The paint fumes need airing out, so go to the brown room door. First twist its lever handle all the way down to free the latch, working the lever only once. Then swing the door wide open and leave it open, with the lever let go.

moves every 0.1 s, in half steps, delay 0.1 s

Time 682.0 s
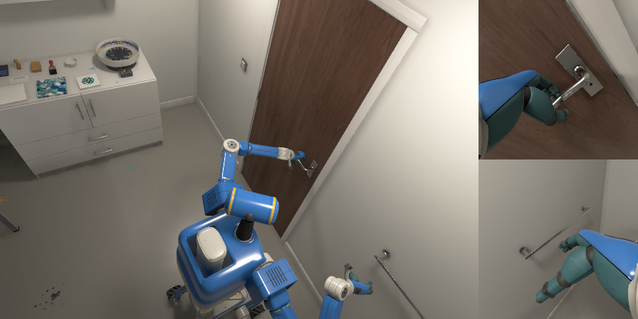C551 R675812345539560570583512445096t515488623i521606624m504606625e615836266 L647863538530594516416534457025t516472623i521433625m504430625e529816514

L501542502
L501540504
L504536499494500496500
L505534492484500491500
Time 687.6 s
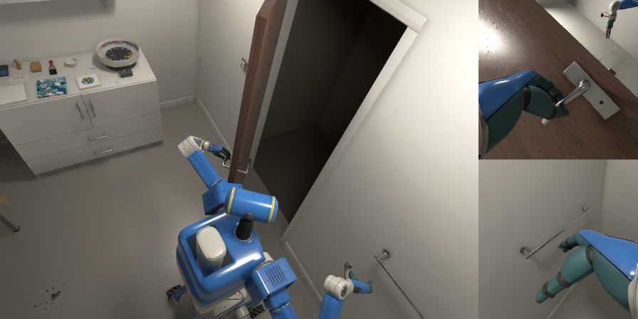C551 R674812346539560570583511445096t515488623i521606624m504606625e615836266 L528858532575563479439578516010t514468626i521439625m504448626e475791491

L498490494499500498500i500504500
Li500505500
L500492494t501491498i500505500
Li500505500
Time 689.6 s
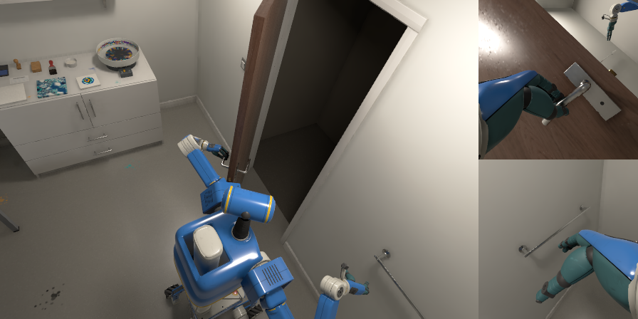C551 R669812344540560569582512443096t515488623i521606624m504606625e609836265 L527858533576561477441579517000t515466626i523453623m506452624e473792493

B477520486
B473522484
B469525482
B466528480
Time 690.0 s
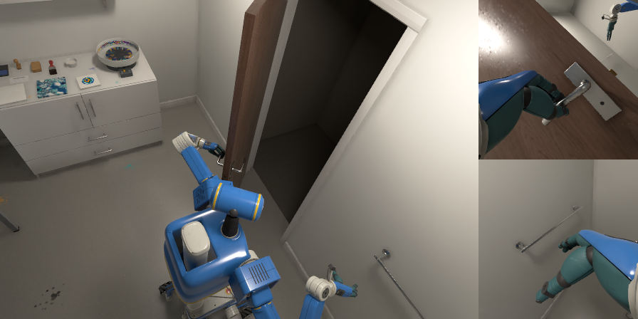C551 R655812341543560568579511440096t515488623i521606624m504606625e593836265 L520858535575561474442579519000t516466626i523453623m506452624e466792498

B463531478
B460534476
B458535475
B455538473
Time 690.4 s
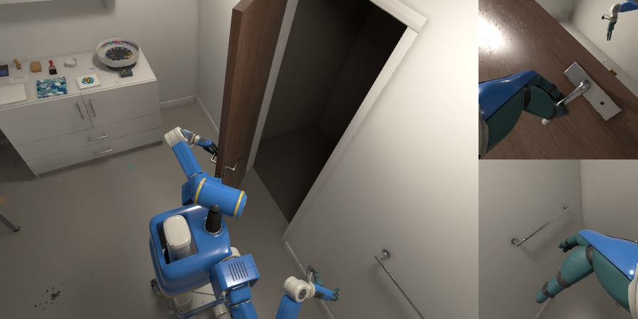C551 R633812337547560565575511435096t515488623i521606624m504606625e568836265 L511858540573561470443579523000t516466626i523453623m506452624e455792505

B452540471
B450543470
B449544469
B446546467
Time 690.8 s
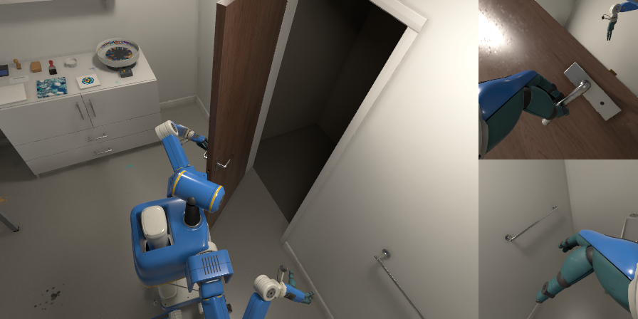C551 R604812334552560561570511429096t515488623i521606624m504606625e534836268 L499858546570561464445579527000t516466626i523453623m506452624e441792516

B444548466
B443548466
B442549465
B441551464
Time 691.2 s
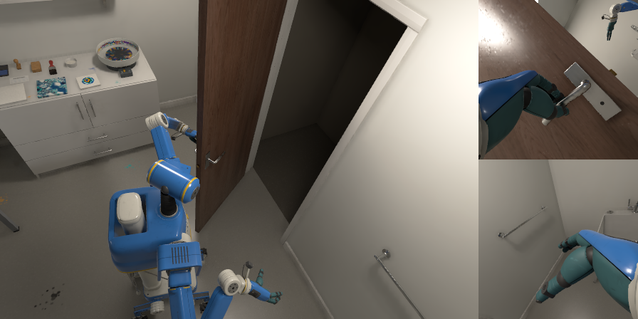C551 R570812334558560556563511423096t515488623i521606624m504606625e495836274 L486858555566561457448579532000t516466626i523453623m506452624e426792530

B440552464
B439552464
B440552464
B439553463
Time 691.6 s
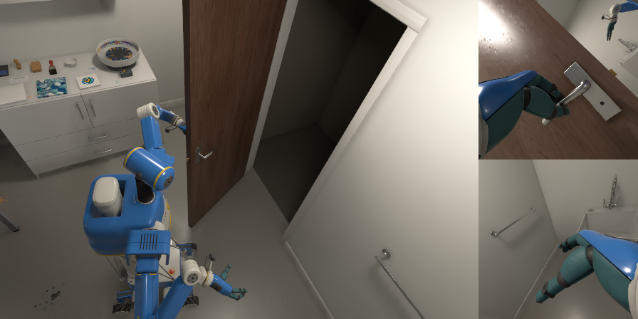C551 R534812338563560549554511417096t515488623i521606624m504606625e454836286 L473858566562561450452579538000t516466626i523453623m506453624e411792547

B439553462
R496498495 B439551463
B440552463
B440551464
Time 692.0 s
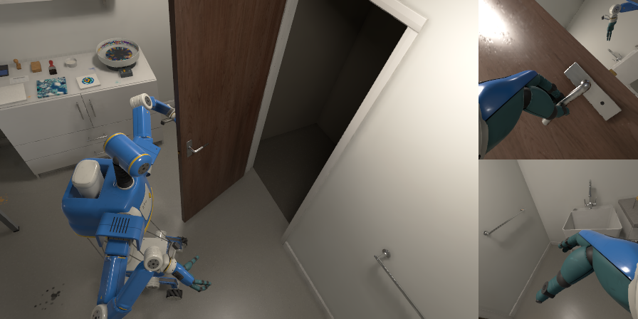C551 R498812345568560542545511412096t515488623i521606624m504606625e413836301 L462858578556561444456579542000t516466626i523453623m506453624e398792566

B441550465
B443549466
B444548466
B447546467
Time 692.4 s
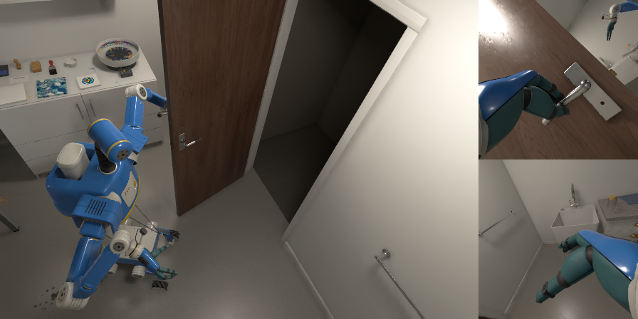C551 R465812355572560535536511407096t515488623i521606624m504606625e375836321 L451858591550561439460579547000t516466626i523453623m506453624e387792586

B447545468
B451542470
B452540472
B454538473
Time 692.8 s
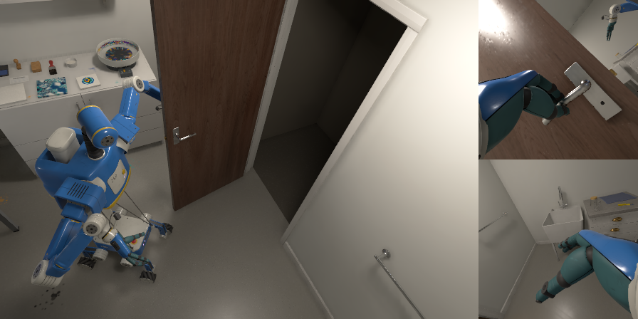C551 R436812367575560529528511405096t515488623i521606624m504606625e343836341 L444858603544561435465579550000t517466626i523453623m506453624e379791604

B457536474
B460534476
B463531478
B466529480
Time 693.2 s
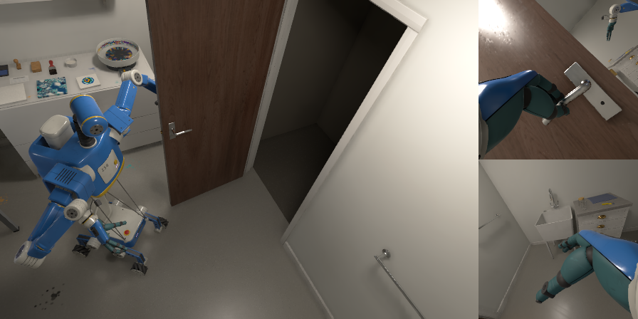C551 R414812379577560523521511403096t515488623i521606624m504606625e318836360 L438858613540561432469579552000t517466626i523453623m506453624e374791619

B470525482
B473523483
B476520485
B479517488
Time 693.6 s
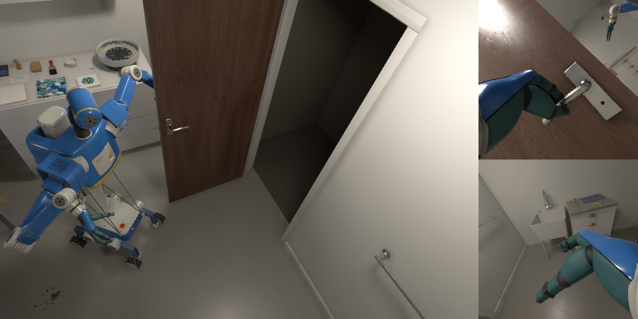C551 R398812388578560519516511402096t515488623i521606624m504606625e301837375 L435858621536561430471579554000t517466626i523453623m506452624e370791631

B483514490
B487511492
B491507494
B494504497
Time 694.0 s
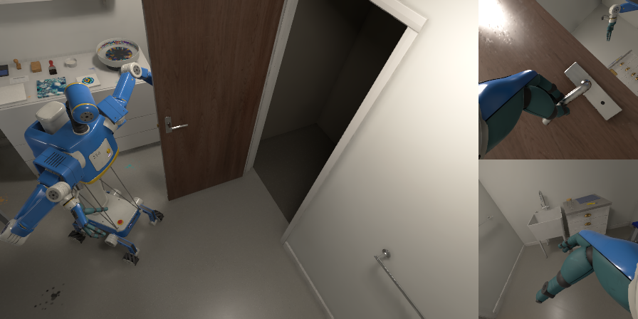C551 R390812393578560517513511401096t515488623i521606624m504606625e292837384 L433858625534561429473579555000t518466626i523453623m506452624e369791638

hold
hold
hold
hold
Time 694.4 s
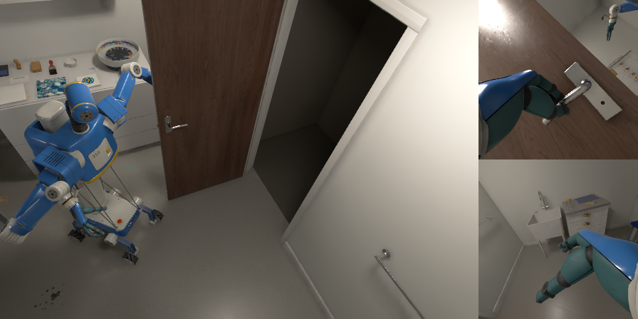C551 R389812393578560517513511401096t515488623i521606624m504606625e290837386 L433858626534561429473579555000t518466626i523453623m506453624e368791639

hold
hold
L496498500500500500500t501474491i497507496m499505497
L496502501498500501500t500494498i499502499m500501499
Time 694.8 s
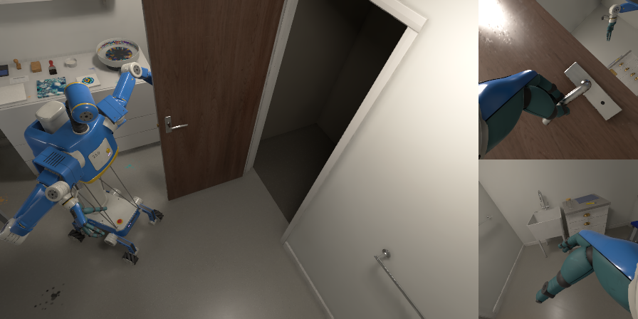C551 R389812393578560517513511401096t515488623i521606624m504606625e290836385 L433858625534561429473579555000t518466626i523453623m506452624e368791639

L497504503t500502500i501499500m500498500
L497506508t501505500i502498500m501497500
L495508508t500507500i502493500m501490501e518502497
L494508511t499516499i501479502m501474502
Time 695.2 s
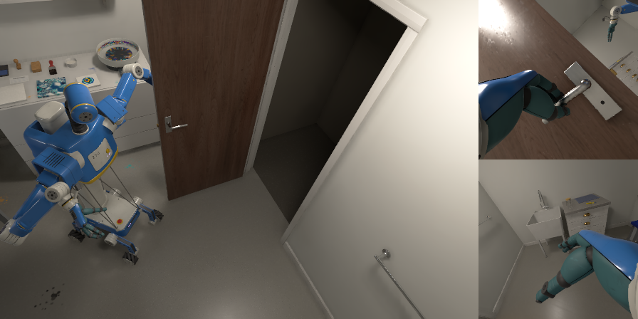C551 R389812392578560517513512402096t515488623i521606624m504606625e290836385 L433859626534560428473580554004t518469626i524450623m506449624e371792639

L493506509t498524499i500464501m499466500
L493498509t498531499i498462502m498467501
L491492510t499530498i499466500m498468500
L490486513i497481500m498477500
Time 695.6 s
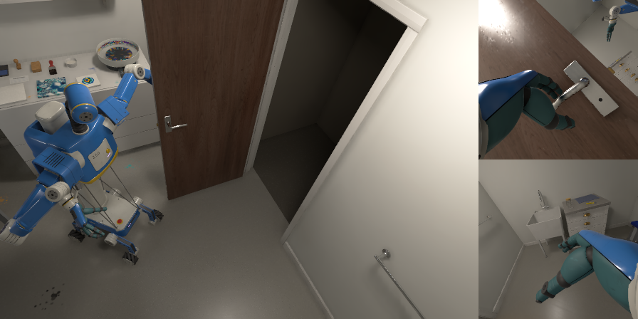C551 R389812393578560517513512401096t515488623i521606624m504606625e290836385 L432860628534560428473580554069t516496625i524411626m506413626e373793638

L489482517t500511498i498491499
L487478522i498495499
L478472528500498500500
L469466531500496500500
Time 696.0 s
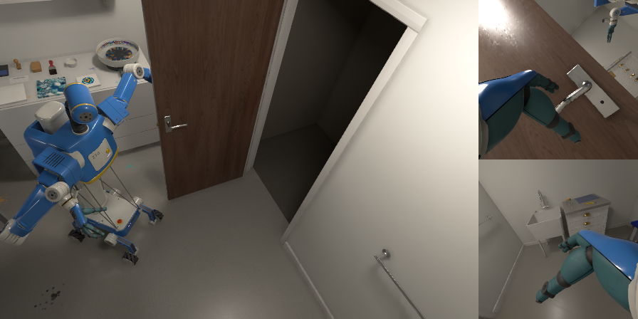C551 R389812393578560517513512401096t515488623i521606624m504606625e290836385 L430857632534561428473579554096t515512623i521396625m504394626e372792638

L451462534500490500500
L435460532499484498500
L414462527499474498500
L403464520500468500500
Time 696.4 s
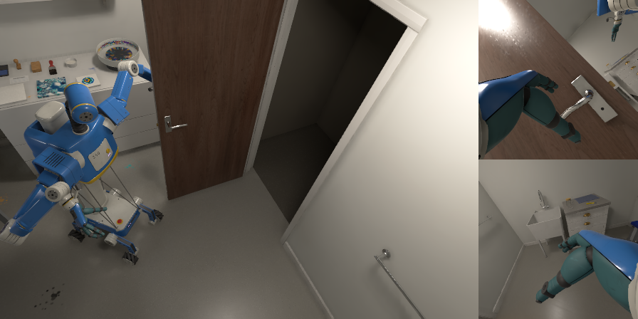C551 R389812393578560517513512401096t515488623i521606624m504606625e290836385 L420850638540560431468580552096t515512623i521394624m504394626e365788638

L401466515500468500500
L404470513500470500500
L416474511500472500500e457458472
L427476511500474500500e477462474
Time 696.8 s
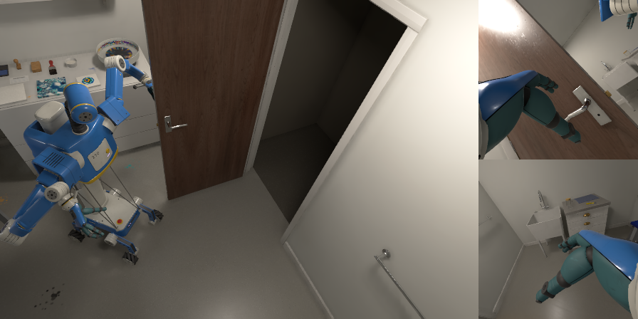C551 R389812393578560517513512401096t515488623i521606624m504606625e290836385 L402844642554560442458580543096t515512623i521394624m504394626e348778633

L440480510500480500500e495470481
L453484507500486500500e503480486
L474490504e508488493
hold
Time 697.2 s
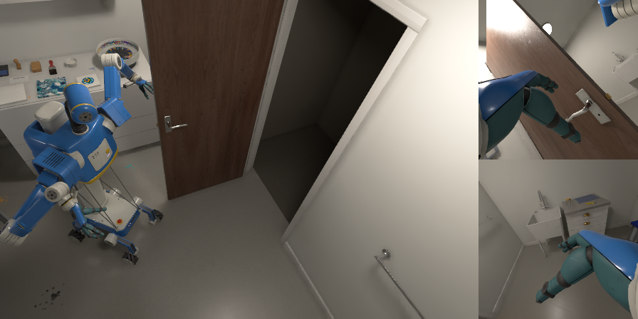C551 R389812393578560517513512402096t515488623i521606624m504606625e290836385 L391841644562561450452580538096t516512623i521394624m504394626e346772629

L500498500498500501500
hold
hold
hold
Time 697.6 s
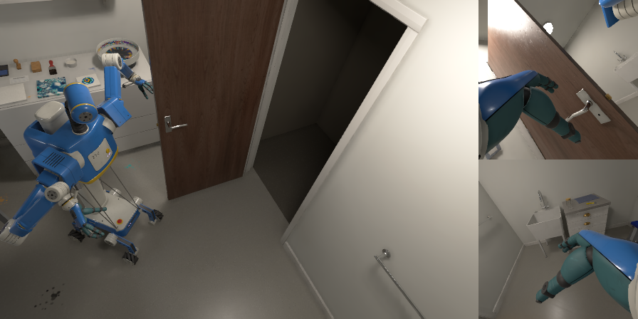C551 R389812393578560517513512401096t515488623i521606624m504606625e290836385 L390841644562560450452580537096t516512623i521394624m504394626e346771628

hold
hold
hold
hold
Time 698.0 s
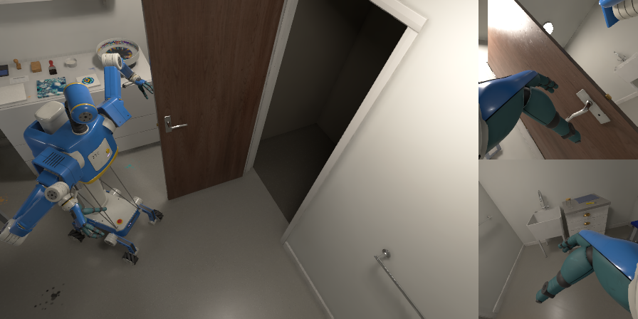C551 R389812393578560517513512402096t515488623i521606624m504606625e290836385 L390841644562560449452580537096t515512623i521394624m504394626e346771628

hold
hold
hold
hold
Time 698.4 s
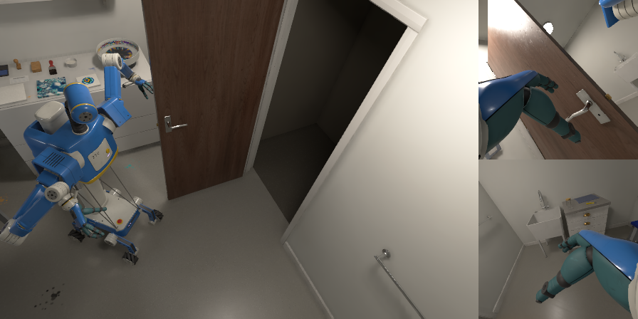C551 R389812393578560517513512402096t515488623i521606624m504606625e290836385 L390841644562560449452580537096t516512623i521394624m504394626e346771628

done
